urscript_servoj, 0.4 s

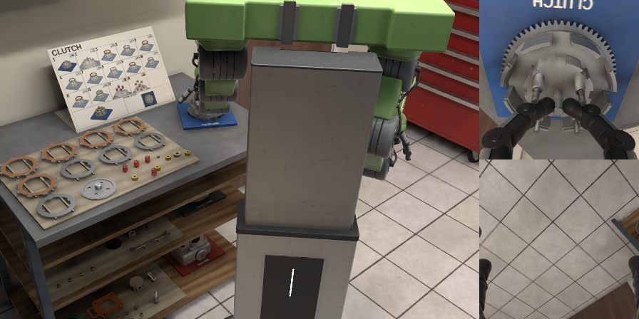R joints 20 -41 67 91 110 160 -1, 349 -297 85, 0 0 -100, 0 100 0, 126, tips 18 -74 147, 18 74 147, -18 74 147, -18 -74 147. L joints 10 42 -4 73 132 131 51, 649 296 85, 12 3 -99, -31 95 -1, 126, tips 18 103 129, 18 -104 128, -18 -11 147, -18 11 146. Torso joints 727. Base. Camera -1082 102 976, 83 3 -55, 6 -100 3
servoj([0.3571, -0.7148, 1.1756, 1.5801, 1.9172, 2.7853, -0.0111]) # right
rq_move(0) # right
set_thumb([0.018, -0.074, 0.147]) # right
set_index([0.018, 0.074, 0.147]) # right
set_middle([-0.018, 0.074, 0.147]) # right
set_ring([-0.018, -0.074, 0.147]) # right
servoj([0.1668, 0.7400, -0.0753, 1.2784, 2.3012, 2.2815, 0.8867]) # left
rq_move(0) # left
set_thumb([0.018, 0.103, 0.129]) # left
set_index([0.018, -0.104, 0.128]) # left
set_middle([-0.018, -0.011, 0.147]) # left
set_ring([-0.018, 0.011, 0.146]) # left
set_torso([0.727])
set_base([0.000, 0.000, 0.0000])

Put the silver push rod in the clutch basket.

servoj([0.3577, -0.7160, 1.1762, 1.5811, 1.9172, 2.7854, -0.0117]) # right
servoj([0.1743, 0.8847, -0.1135, 1.0714, 2.2937, 2.3123, 0.8623]) # left
set_index([0.018, -0.105, 0.126]) # left
set_middle([-0.018, 0.000, 0.142]) # left
set_ring([-0.018, 0.001, 0.142]) # left
set_base([0.000, 0.000, -0.0003])
